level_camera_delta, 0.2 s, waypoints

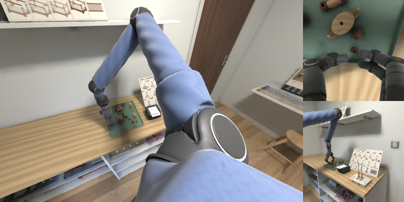R -336 686 535, 0 100 1, 42 1 -91, 23, tips 0 -23 159, 15 23 160, -15 23 160. Base. Head -56 40. Camera 724, 0 65 76, 100 0 0

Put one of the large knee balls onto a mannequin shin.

R502517500500500500501t500500500i500500500m500500500 B500500500 E501500
